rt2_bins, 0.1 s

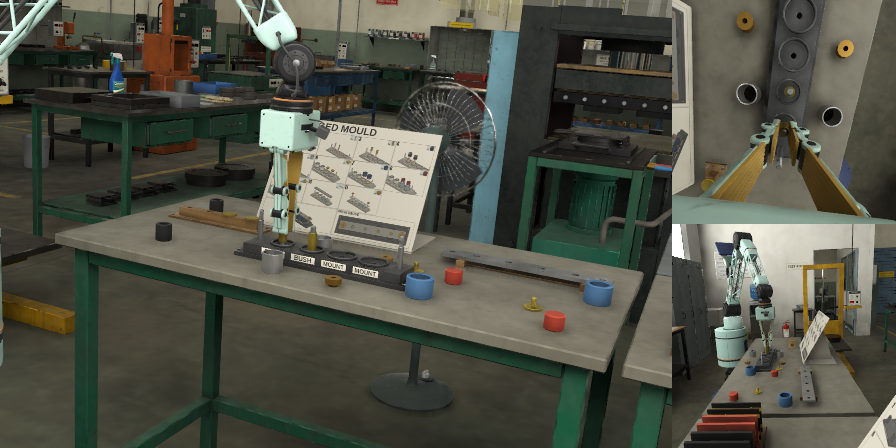R 420 -596 82, 0 0 -100, -100 0 0, 17. Base. Camera -1049 -1403 481, 88 41 -23, 44 -90 8

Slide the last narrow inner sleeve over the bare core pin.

0 128 128 126 128 128 128 241 128 128 128
